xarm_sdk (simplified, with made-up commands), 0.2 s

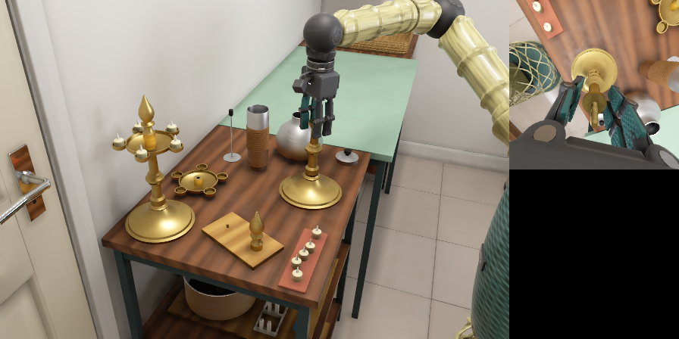R 605 -209 203, 0 0 -100, 72 -69 0, 43. Camera 411 822 727, 27 -80 -53, -95 -33 0
arm.set_servo_cartesian([605.0, -209.1, 202.7, 179.9, 0.3, 46.4])
arm.set_gripper_position(328)

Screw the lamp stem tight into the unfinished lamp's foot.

arm.set_servo_cartesian([605.2, -209.6, 202.4, 180.4, 0.5, 72.9])
